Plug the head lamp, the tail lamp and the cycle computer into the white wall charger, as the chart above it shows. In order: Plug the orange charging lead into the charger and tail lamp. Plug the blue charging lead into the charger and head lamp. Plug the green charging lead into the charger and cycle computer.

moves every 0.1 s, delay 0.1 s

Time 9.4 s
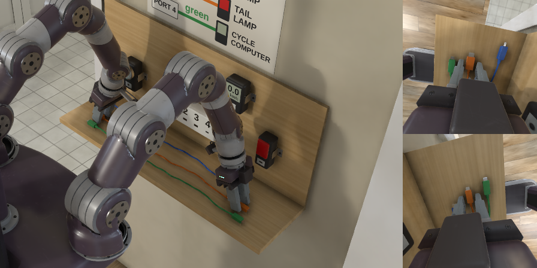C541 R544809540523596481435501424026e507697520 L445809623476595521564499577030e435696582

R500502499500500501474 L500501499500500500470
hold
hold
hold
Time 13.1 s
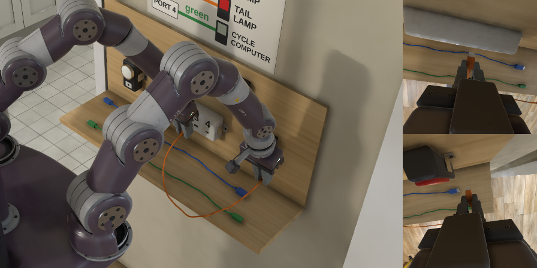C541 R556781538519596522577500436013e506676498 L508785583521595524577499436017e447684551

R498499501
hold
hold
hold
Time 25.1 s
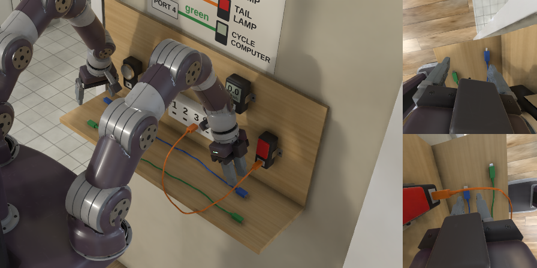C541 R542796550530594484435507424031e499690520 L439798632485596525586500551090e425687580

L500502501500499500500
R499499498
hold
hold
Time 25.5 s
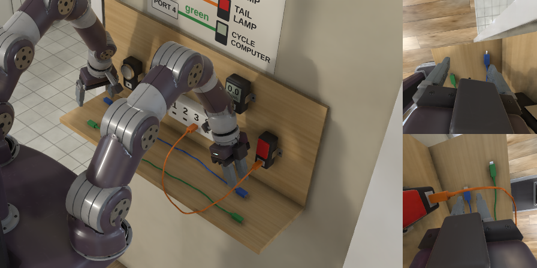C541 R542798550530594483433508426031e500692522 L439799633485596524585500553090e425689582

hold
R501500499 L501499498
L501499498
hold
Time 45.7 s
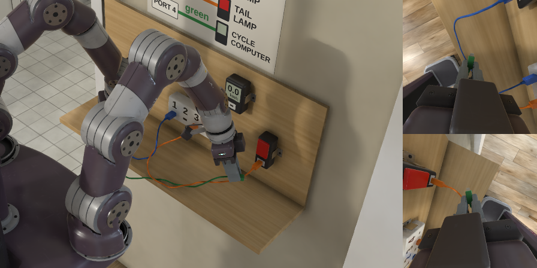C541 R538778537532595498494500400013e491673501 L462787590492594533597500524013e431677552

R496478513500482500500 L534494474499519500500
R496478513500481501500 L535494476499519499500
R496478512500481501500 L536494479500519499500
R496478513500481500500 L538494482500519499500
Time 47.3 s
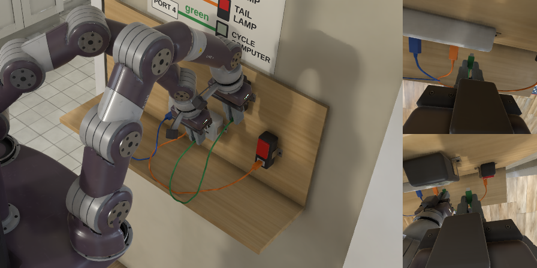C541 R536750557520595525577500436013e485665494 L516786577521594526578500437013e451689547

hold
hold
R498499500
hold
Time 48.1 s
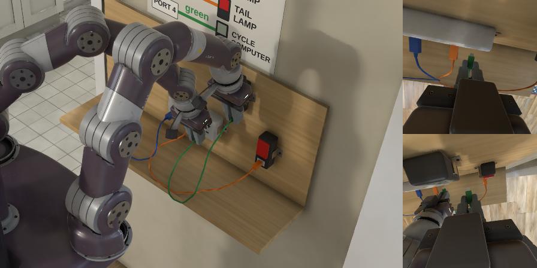C541 R535750556520595524577500436013e485665494 L516786577521594526578500437013e451689547

hold
L500499502500501500500
L502500503
L503500503
L503499504500500499500
L502499504
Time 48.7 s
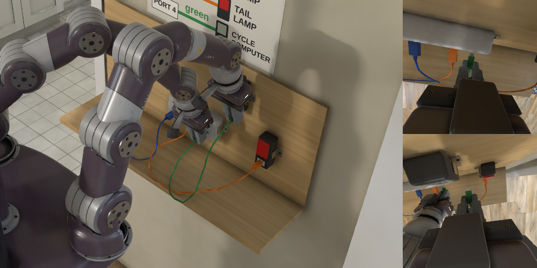C541 R535750556520595524577500436013e485665494 L517786578521594526577500436013e452690547

L503498504
R498499500 L504498505
L505498506
L506498507
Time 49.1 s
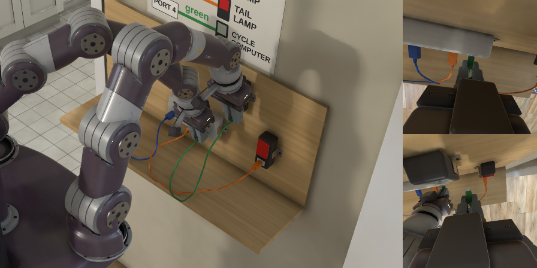C541 R535750556520595525577500436013e485665494 L518786579521594525577500436013e453691549

L507498508
L507498508
L508499510
L510499511
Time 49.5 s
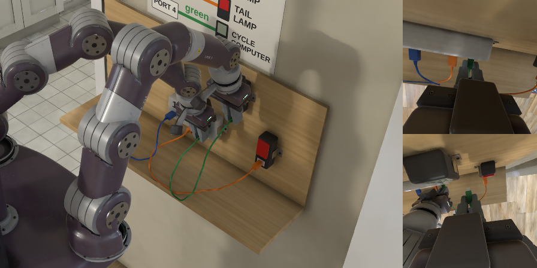C541 R535750556520595525577500436013e485665494 L519786580520595524577500436013e453692549

L501500502501500499500
hold
hold
hold
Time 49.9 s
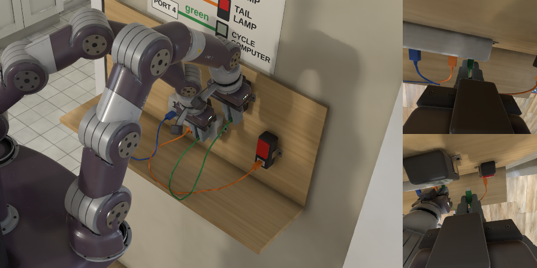C541 R535750556520595524577500436013e485665494 L519786580520595524577500436013e453691549

hold
hold
L499499500502500498500
L497499498
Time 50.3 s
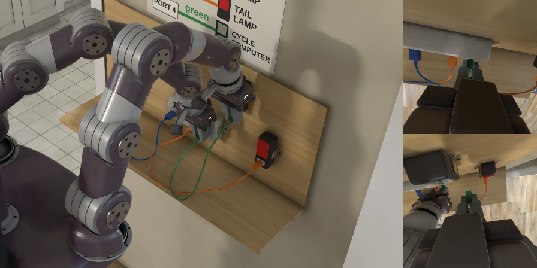C541 R535750556520595525577500436013e485665494 L519786580520595524577500436013e453691549

hold
hold
hold
hold
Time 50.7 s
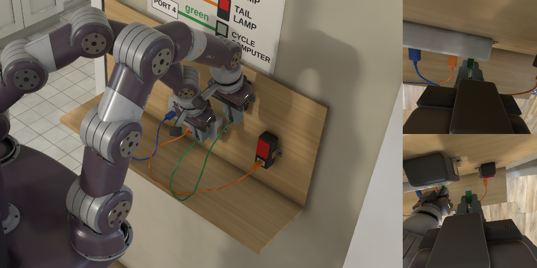C541 R535750557520595524577500436013e485665494 L519786580522594526577500436013e452690548

L498498499
hold
hold
hold
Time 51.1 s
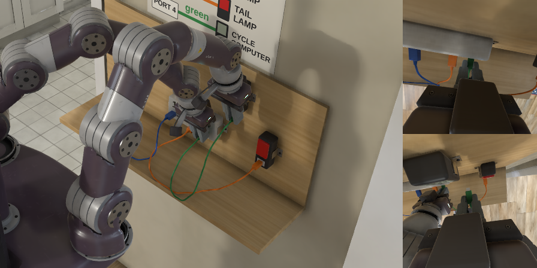C541 R535750556520595524577500436013e485665494 L519786580522594526577500436013e452691548

L498499499500500500512
hold
hold
hold
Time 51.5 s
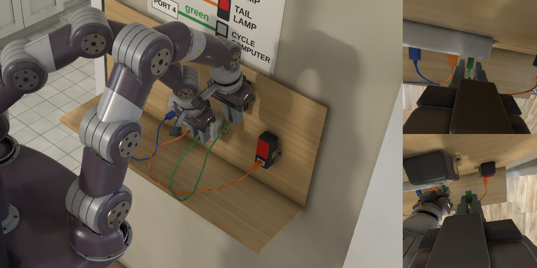C541 R535750556520595524577500436013e485665494 L518786579521594526577500436025e452691548

L498498499
L496494496
R498499500 L493489493
R496499502 L490484492
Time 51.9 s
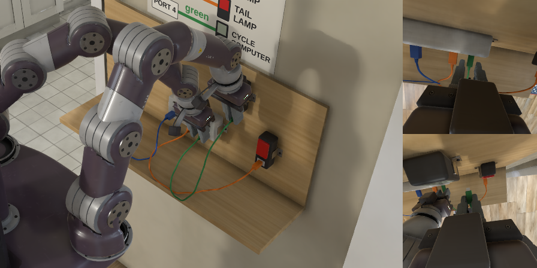C541 R535750557520595524577500436013e485665494 L518784578521594526577500436025e452690548

R492501507 L485482494
R487504514 L477484499
R484505519 L470489506
R485504520 L466493512
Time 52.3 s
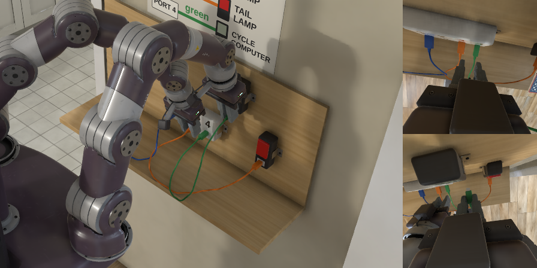C541 R531752561520595524577500436013e484666496 L510777576522594526577500436025e445683546

R490503516 L467495513
R497501510 L475496510
R501500504 L484498505
L493499501
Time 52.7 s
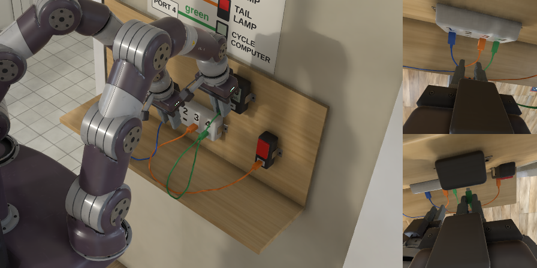C541 R528753567520595524577500436013e484667500 L498776581522594526577500436025e437676547

L498499500500500500500
hold
R499499500
R500499501
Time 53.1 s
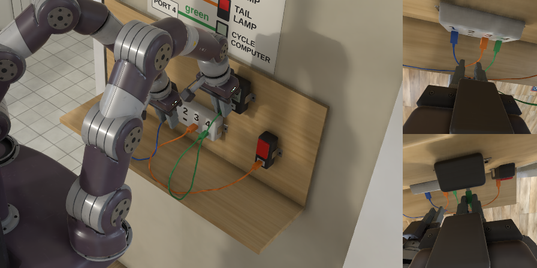C541 R529753567520595524577500436013e484668500 L497776581522594526577500436025e436676547

R501499502500499500500
R502499503
R503499503
R504499504
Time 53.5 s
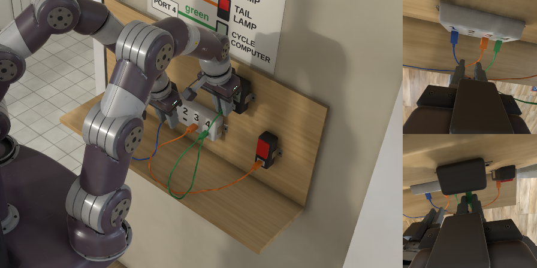C541 R529753568520595524578500437013e485668501 L497776581522594526577500436025e436676547

R505499506
R506499507
R506499508
R507500509
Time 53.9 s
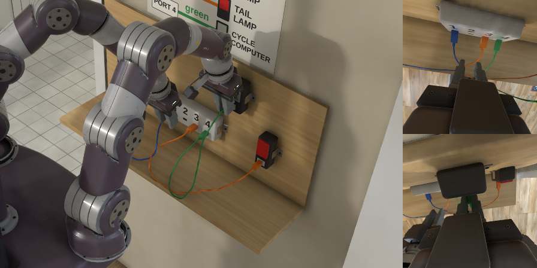C541 R530753569519595523578500437013e486669503 L496776581522594526577500436025e436676547

R507499509
R509500511
R502501503500500500500
R502500503502500499500
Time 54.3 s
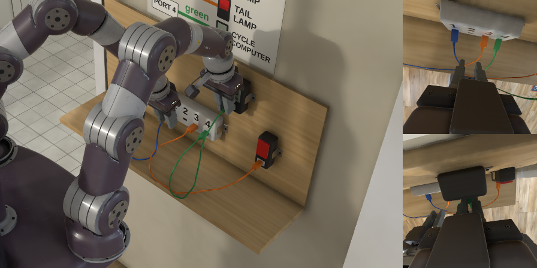C541 R530753569518596522578500437013e487670504 L496775580522594526577500436025e436676547

hold
R502500503501500499500
hold
hold
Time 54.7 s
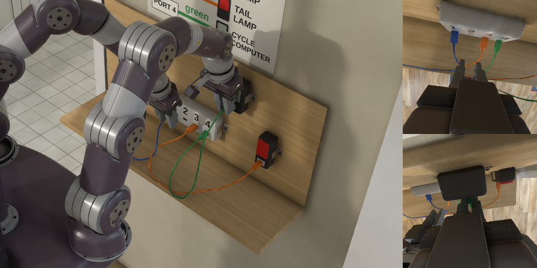C541 R530753569519596523578500437013e487669503 L497776581522594526577500436025e436676547

R502500503502500499500
R500500502502500498500
R499499500
R498499499
hold
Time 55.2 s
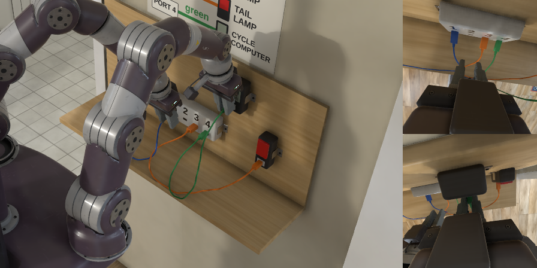C541 R530753569520595524577500437013e486669502 L497776581522594526577500436025e436676547

hold
hold
hold
R498499499500500500512
hold
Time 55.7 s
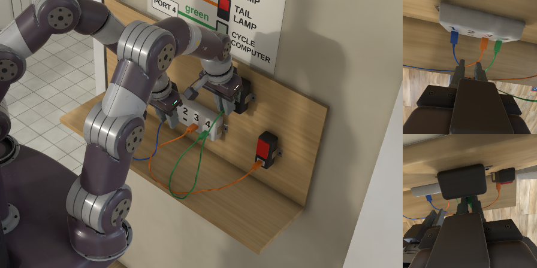C541 R530753569520595525577500437013e486669502 L497776581522594526577500436025e436676547

hold
hold
R497493497 L499498499
R491483490 L497497497
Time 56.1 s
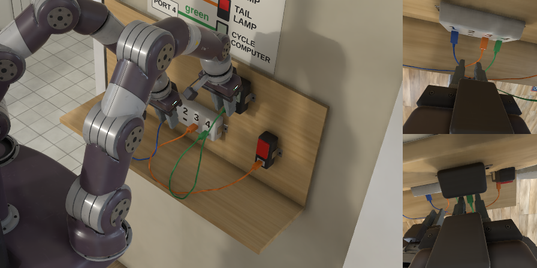C541 R530753569520595525577500437025e486669502 L497776581522594526577500436025e436676547

R482477481 L492491492
R474477472 L486483485500500501500
R468481466499500501520 L480477478499500501520
R467487464 L477474475499500501500
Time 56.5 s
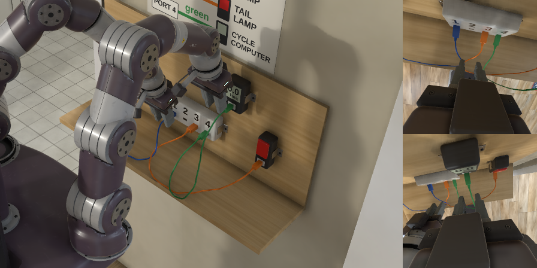C541 R522744559520595525578500437025e479663492 L493771576521594526577500436025e432673545

R470492467499500501518 L479475477499500502518
R476494474 L483480481498500502500
R484496483 L489487488
R493498492
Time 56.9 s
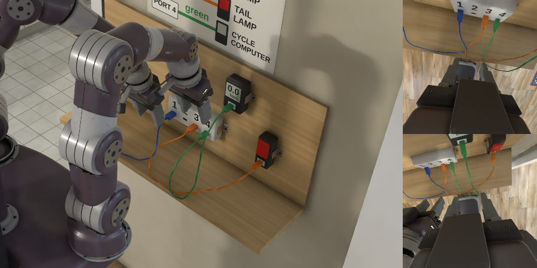C541 R511740545520595525578500437050e469660477 L485761567520595524577500436050e420666539

L499499499
hold
hold
hold
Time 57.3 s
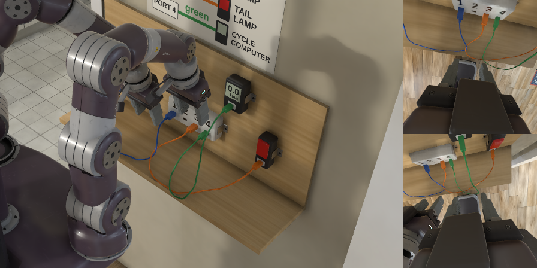C541 R510740544519595524578500437050e468659475 L485760566520595524577500436050e419665538

hold
R499499499 L499499499
L499499499
hold
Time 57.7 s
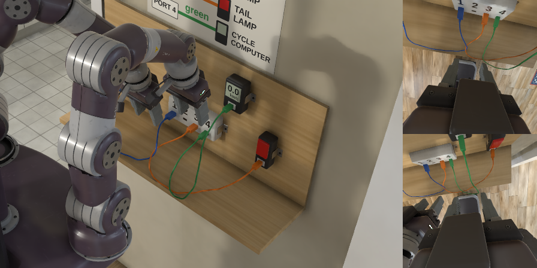C541 R510740544519595524578500437050e468659475 L484760566520595524577500436050e419665538

hold
hold
hold
hold
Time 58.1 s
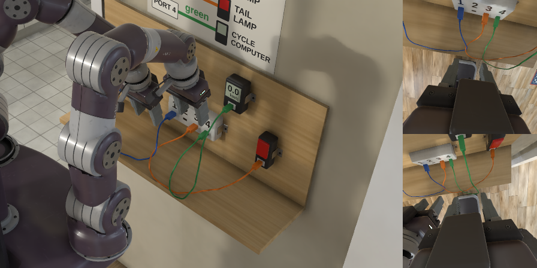C541 R510740544519595524578500437050e468659475 L484760566520595524577500436050e419665538

hold
